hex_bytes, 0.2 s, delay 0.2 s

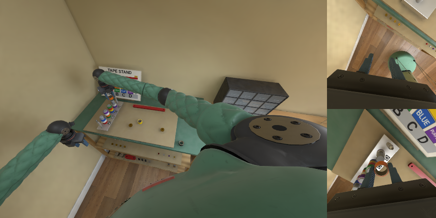R -439 642 668, 0 100 0, 75 0 67, 37. L -530 706 283, 0 100 1, 100 0 10, 46. Base. Camera 1618, 1 76 64, 100 -1 0

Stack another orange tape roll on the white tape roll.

8018027FB800800800BC37FD8047FC80080080094C800800800
